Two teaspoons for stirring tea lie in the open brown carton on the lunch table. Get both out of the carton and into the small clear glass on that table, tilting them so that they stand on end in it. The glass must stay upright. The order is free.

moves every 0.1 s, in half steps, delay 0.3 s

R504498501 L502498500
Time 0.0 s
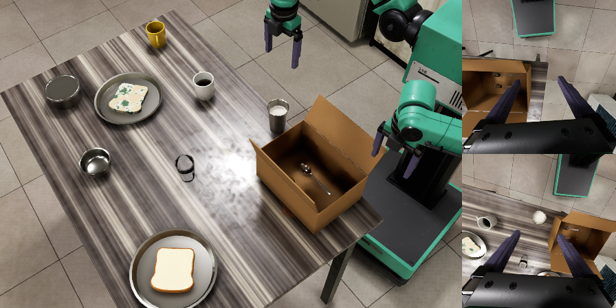C556 R521720477500600500571500429080e569669533 L583741405500600500571500429080e648691374

hold
R503502507498498500500
R501508515495496497500
R501516523492492492500
R502524527490488489500e485546529
R504534526487482487500e480560534
R508546518483474486500e476572531
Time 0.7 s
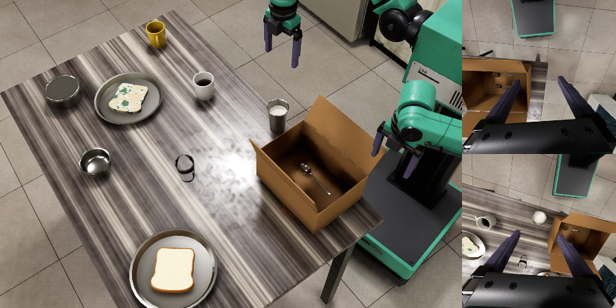C556 R521721479501600498572498430080e569671535 L583741405500600500571500429080e648691374

R516554504483466484500e472580524
R522560485481458483500e463590510 L504500499
R526560461481452485500e456594494
R529558437480446489500e448592476
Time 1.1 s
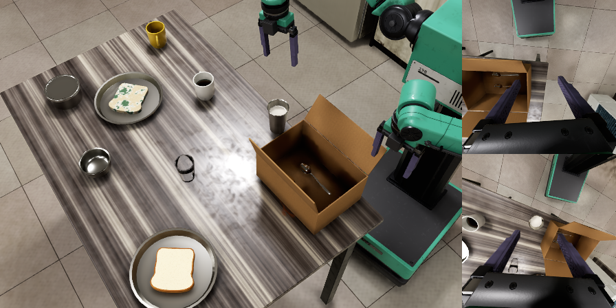C556 R521728484512599488580483442080e566683543 L583741405500600500571500429080e648691374

R534550415481444494500e445588454
R536540396482446498500e441578435
R540528382485448503500e445558419
R543514375489450512500e448528404
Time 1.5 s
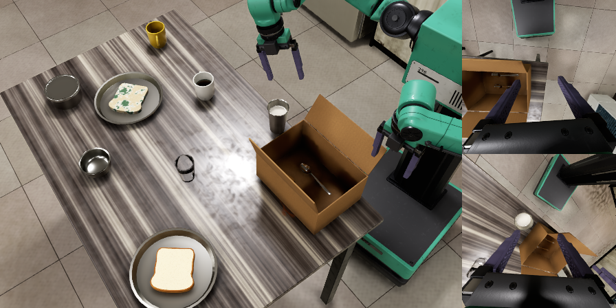C556 R526741476528594481592468476080e557702542 L583741405500600500571500429080e648691374

R546502379494452517500e457510402
R550494390495454521500e467492404
R547490402497458524500e477482406
R544486418500464527500e484474416
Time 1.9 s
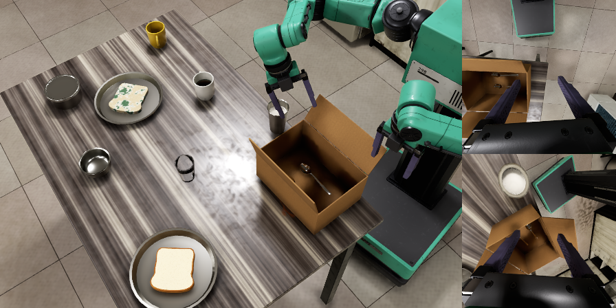C556 R534748452534593485593469517080e545715525 L583741405500600500571500430080e648691374

R536484434500468527500e492470426
R528486449501474523500e499472442
R523490462502480519500e502472457
R516492477501488515500
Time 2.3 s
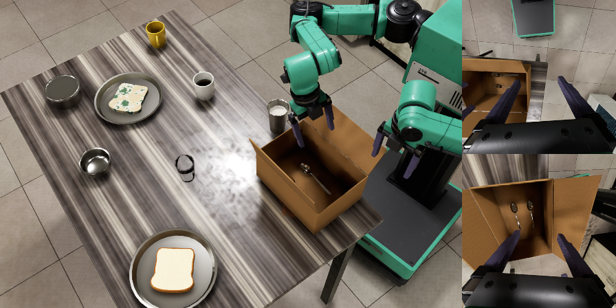C556 R543747430521598493587484547080e540712505 L583741405500600500571500430080e648691374

R509494490498494508500
R503496497
hold
R501498502500500500500
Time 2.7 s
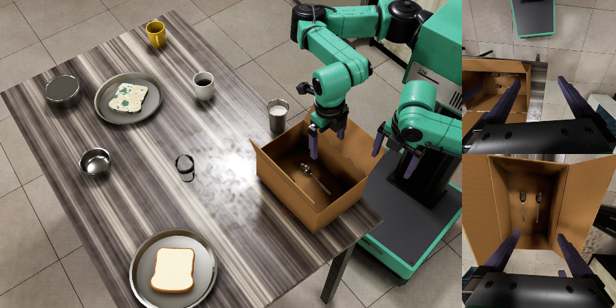C556 R548745421507600497580496560080e540706495 L584741405500600500571500430080e648692374

hold
R504504501500500500460
R504518501500500500460
R502536500500500500460
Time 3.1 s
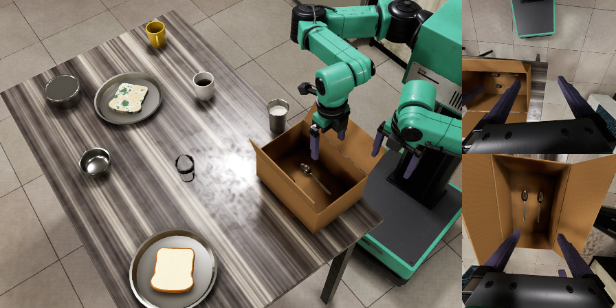C556 R548744421506600497579497561080e540706494 L583741405500600500571500429080e648691374

R502552500500500500468
R504566501
R506578501
R506582499
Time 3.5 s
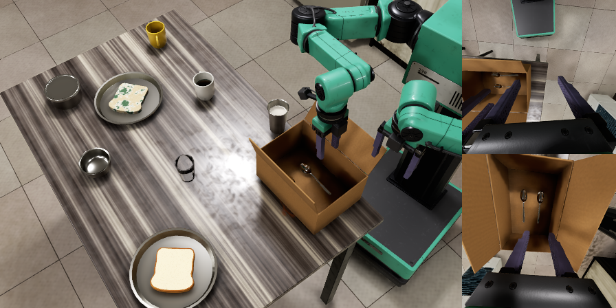C556 R548750421506600497579497561040e540708495 L584741405500600500571500430080e648692374

R506578499e501524502
R504568501
R504556501500500502500
R504544501
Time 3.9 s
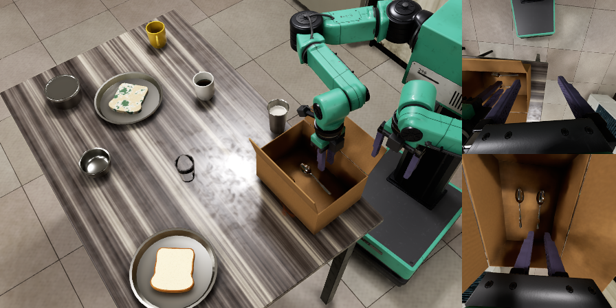C556 R549767421507600497579496561022e540714497 L584741405500600500571500430080e648692374

R502530499
R502520500
hold
hold
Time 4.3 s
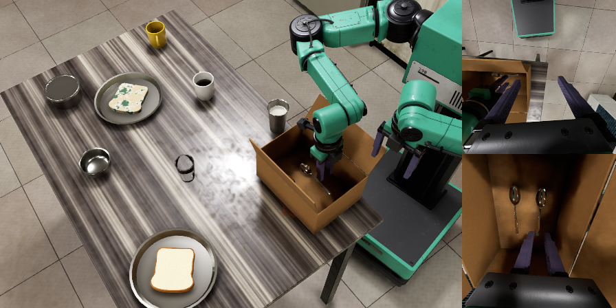C556 R550778421506600497579497561022e540718497 L584741405500600500571500430080e648691374

R502498500
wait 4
R503496503
hold
R502498500
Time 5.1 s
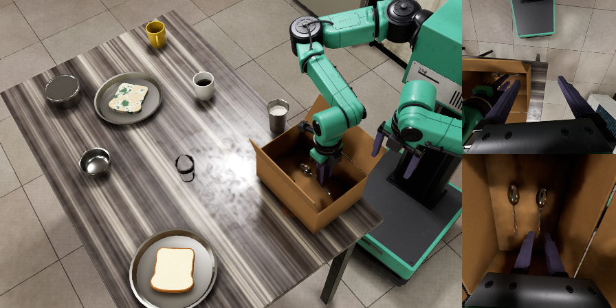C556 R550780421506600497579497561022e540719497 L584741405500600500571500430080e648691374

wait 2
R502508500
R502520500
R502532500
R502538500
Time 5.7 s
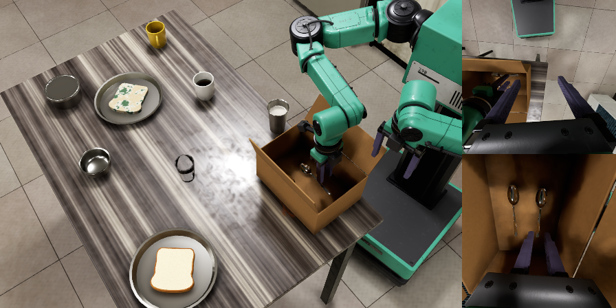C556 R550780421506600497579497561022e540719497 L584741405500600500571500430080e648691374

R504538499
R504532499
R502524500
R502516500
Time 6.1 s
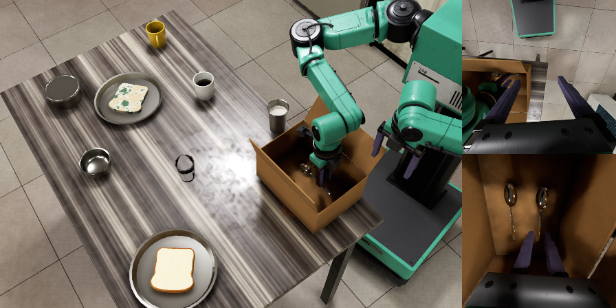C556 R550787421506600497579497561022e541722497 L584741405500600500571500430080e648691374

R502508500
hold
hold
R501500502500500500478
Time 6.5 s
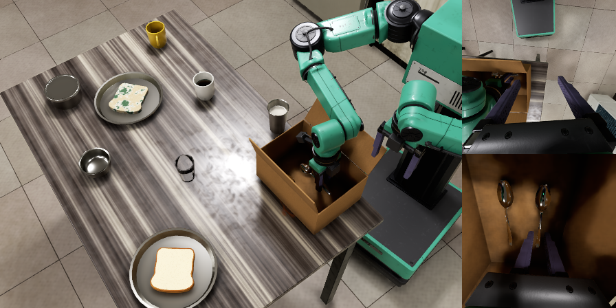C556 R550792420506600497579497561022e541724496 L584741405500600500571500430080e648691374

hold
hold
hold
hold
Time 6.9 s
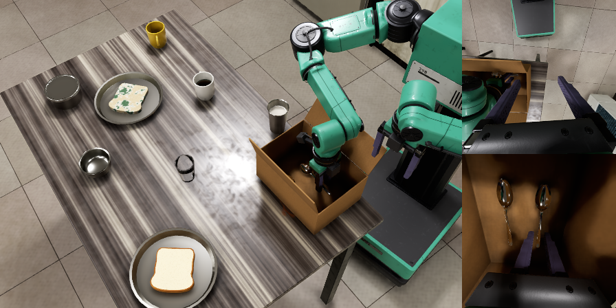C556 R550793420506600497579497561022e541724496 L584741405500600500571500430080e648691374

hold
R501480502500502498500
R499460504
R497436505499504498500
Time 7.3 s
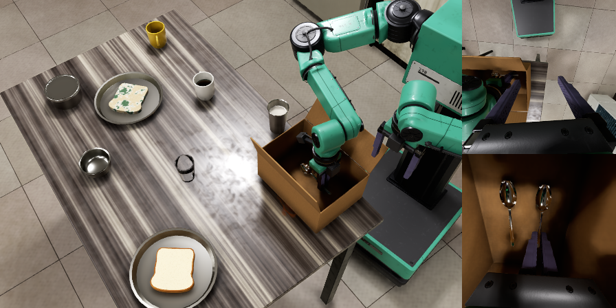C556 R550793420506600497579497561007e541724496 L584741405500600500571500430080e648691374

R494420507497506495500e493464511
R489408514496512493500
R479400518494518488500
R470398522489524485500
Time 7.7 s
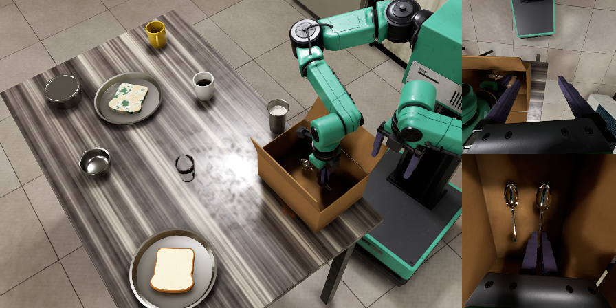C556 R549785421507600496580497560007e540722498 L583741405500600500571500430080e648691374

R462400522486528482500
R449408523480532481500
R438416520475536482500
R424426517471538485500
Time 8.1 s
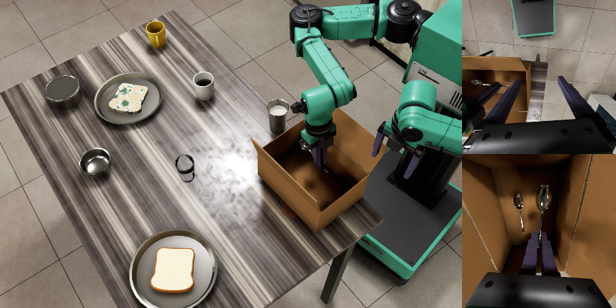C556 R545765424514598489587493549007e540714505 L584741405500600500571500429080e648691374

R414436515466540488500
R405448511463540491500
R398456507462540495500
R390466503461540499500
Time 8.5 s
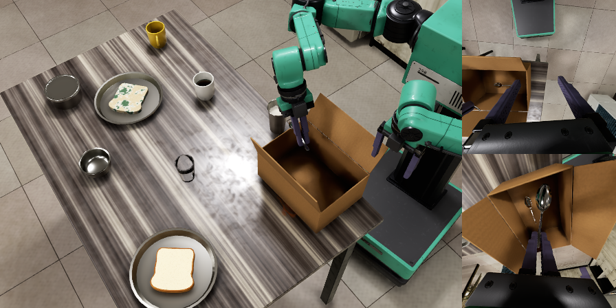C556 R531747429521592467596488527007e542710517 L584741405500600500571500430080e648691374

R387478501460540503500
R385486498459538507500
R385492498461536509500
R384500496464534514500e500506502
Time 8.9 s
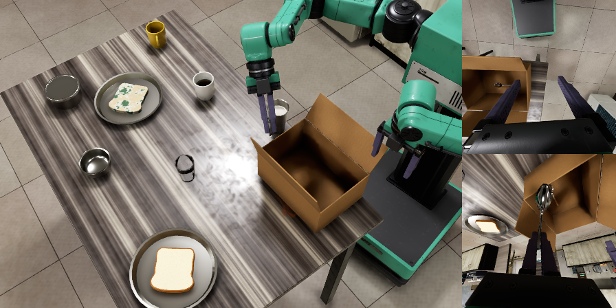C556 R509737430511578438599487501007e545710526 L583741405500600500571500430080e648691374

R385506492465532517500e494508488
R387514490467532519500
R392520489471530520500
R402526490475528519500
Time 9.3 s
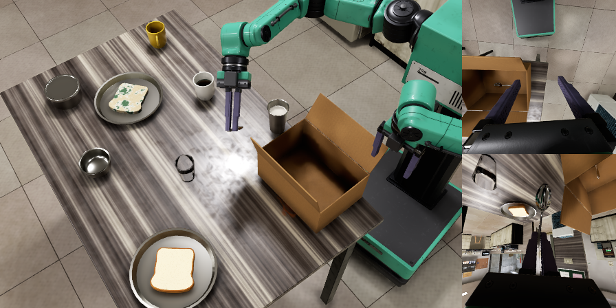C556 R484736430488557419597490479007e547712528 L583741405500600500571500429080e648691374

R416528491479526518500
R434530491484522517500
R451530491489520514500
R471530493492516508500
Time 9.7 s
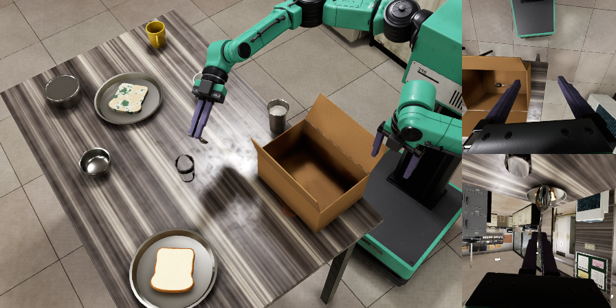C556 R460739428464535413592495460007e544716522 L583741405500600500571500430080e648691374

R486524497497512505500
R499512498500508502500
R505502497
hold
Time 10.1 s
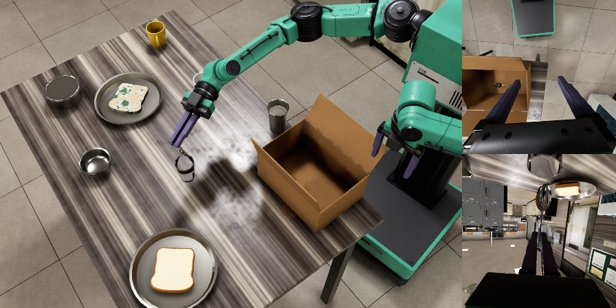C556 R448746427449523417585499448007e543722515 L583741405500600500571500430080e648691374

hold
hold
hold
R506496499
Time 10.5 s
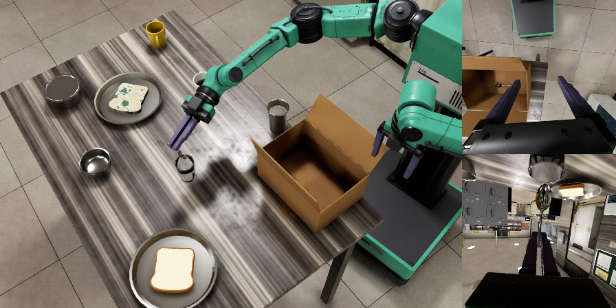C556 R447748427446522419583499445007e543722514 L583741405500600500571500430080e648691374

hold
hold
hold
R504512499
R504528499
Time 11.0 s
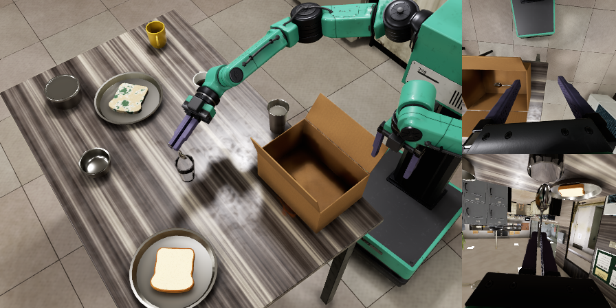C556 R447748427446522419583499445007e543722515 L583741405500600500571500430080e648691374

R504540499
R504548501
R504552501
R504550501e502526474
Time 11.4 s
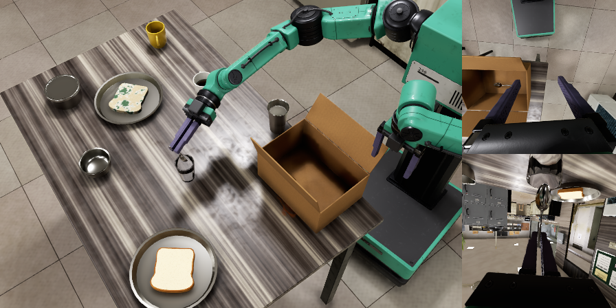C556 R447752427446522419583499445007e543724514 L583741405500600500571500430080e648691374

R504544501
R504536501
R504526499
R504514501
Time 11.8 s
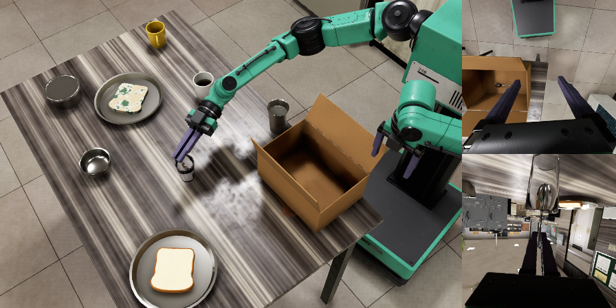C556 R447763427446522419583499445007e544730510 L583741405500600500571500430080e648691374

R504504501
hold
hold
hold
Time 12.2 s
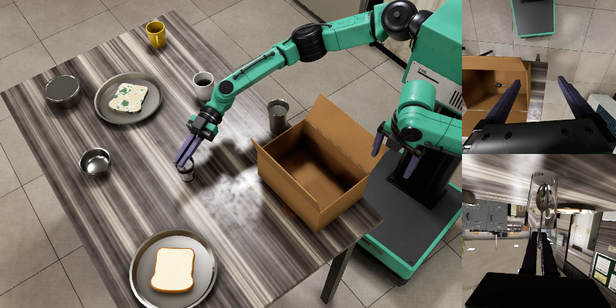C556 R447769427446522419583499445007e544733507 L583741405500600500571500430080e648691374

hold
hold
R502494500
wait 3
R504496501500498502515
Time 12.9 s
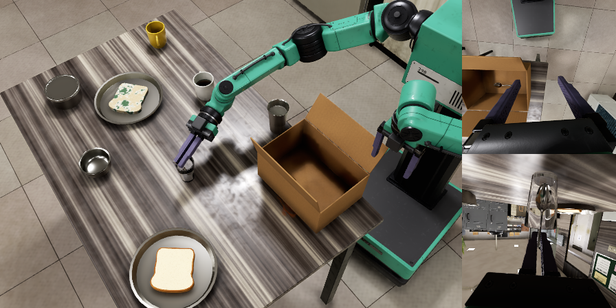C556 R447769427446522419583499445007e544733507 L583741405500600500571500430080e648691374

hold
R504496501500500500500
hold
hold
hold
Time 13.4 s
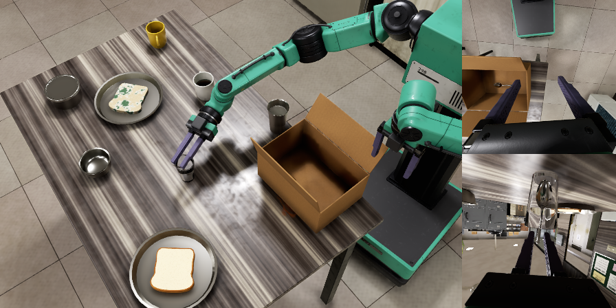C556 R447769427447522418584500445022e544734506 L583741405500600500571500430080e648691374

R513488513
R524480528502498499500
R542472541505492497500
R558464544508486494500
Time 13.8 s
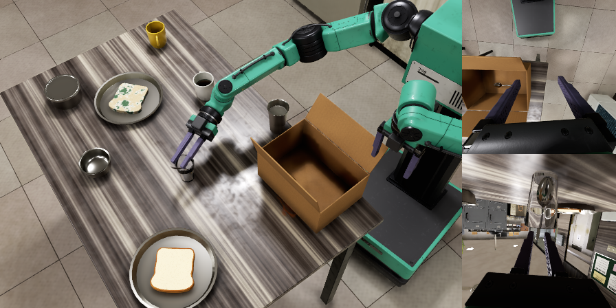C556 R447769427447522418584500445022e544733506 L583741405500600500571500430080e648691374

R576458542513478487500
R592454538519468482500
R602456528525462481500
R605460518531458482500
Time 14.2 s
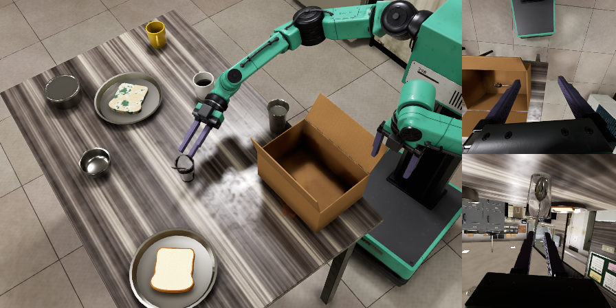C556 R455763435451526417586499449022e546727521 L583741405500600500571500429080e648691374

R603466509535454483500
R600470503536454486500
R595476495537456490500
R593480489538456494500
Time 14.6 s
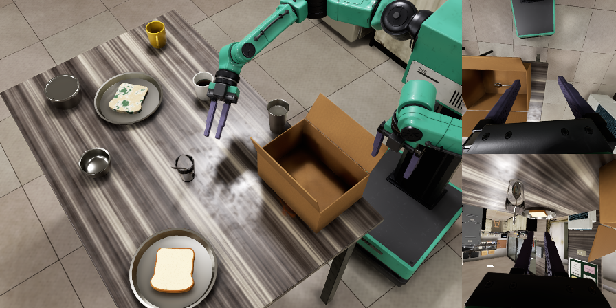C556 R475755441477546414596494471022e550715534 L584741405500600500571500430080e648691374

R592484482540456497500e475508457
R589490478541458501500
R585494470541458508500
R584500466540460511500
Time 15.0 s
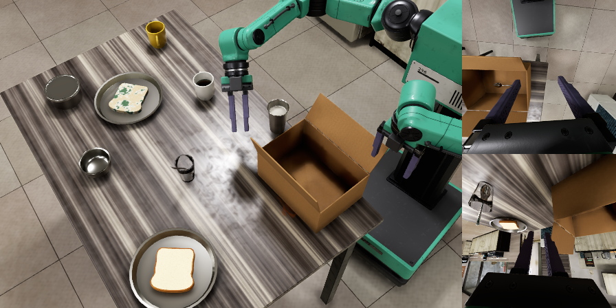C556 R495750441507568427600491501022e549714531 L583741405500600500571500430080e648691374

R581510459540462513500
R579518453539462517500
R574528445536464523500
R569538440533468526500
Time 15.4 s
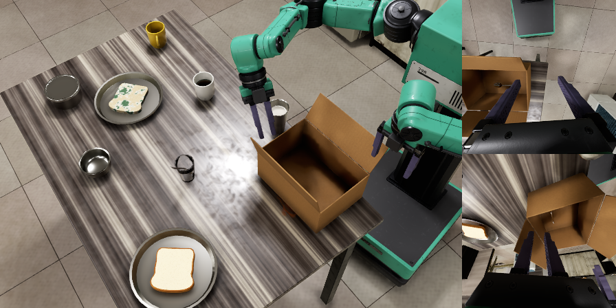C556 R513750435521587456596491527022e543716520 L583741405500600500571500430080e648691374

R561550440529474525500e499506405
R552560442523480524500
R538568451515484522500
R527570463510490517500
